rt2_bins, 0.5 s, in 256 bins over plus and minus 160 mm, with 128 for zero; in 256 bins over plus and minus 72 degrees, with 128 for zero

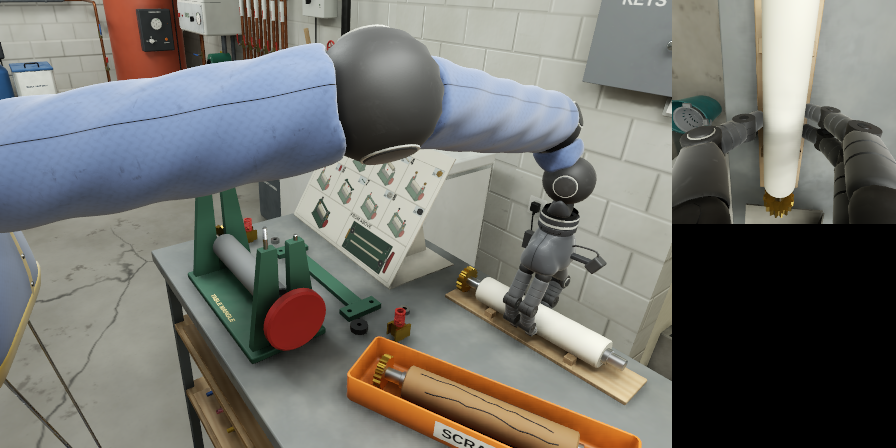R 1022 -191 44, 0 0 -100, -94 -34 0, 45, tips 0 -35 176, 15 32 178, -15 33 178. Camera 447 -744 581, 29 84 -45, 95 -31 2

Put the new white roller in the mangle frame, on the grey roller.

0 113 136 212 128 128 128 204 128 128 128 128 128 128 128 128 128
